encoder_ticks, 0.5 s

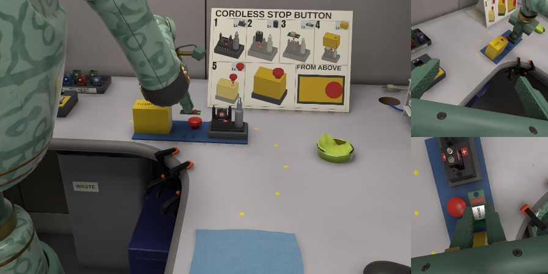R joints 20 19 -15 86 48 -128 -33, 438 -353 93, -1 -34 -94, -100 4 0, 17. L joints 12 43 -31 130 -139 55 -26, 393 88 285, 44 -75 -49, -85 -52 4, 110. Torso joints 416. Base. Camera -666 -450 625, 87 4 -49, 5 -100 0
2281,2260,1882,3023,2592,595,1674,17,2183,2542,1697,3525,469,2671,1754,110,416,0,0,2048

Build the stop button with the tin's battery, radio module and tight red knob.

2325,2287,1987,3057,2683,453,1648,0,2184,2541,1697,3525,467,2672,1755,110,416,0,0,2048
